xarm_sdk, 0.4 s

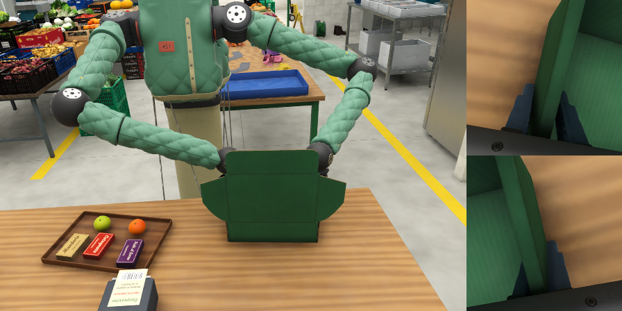R 687 181 18, 23 -2 -97, -10 -100 0, 9. L 709 443 27, 24 -11 -96, -9 -99 9, 25. Base. Camera 1626 214 778, -88 -1 -48, 2 100 -6
right.set_servo_cartesian([686.8, 180.9, 18.5, 180.0, -13.1, -5.6])
right.set_gripper_position(69)
left.set_servo_cartesian([709.3, 443.4, 27.2, 174.4, -14.3, -3.7])
left.set_gripper_position(196)
base.move(0.0, 0.0, 0.0)

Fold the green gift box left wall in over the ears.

right.set_servo_cartesian([685.9, 181.9, 6.8, 180.4, -13.9, -5.6])
right.set_gripper_position(0)
left.set_servo_cartesian([711.6, 449.1, 30.8, 180.0, -17.2, -5.2])
left.set_gripper_position(67)
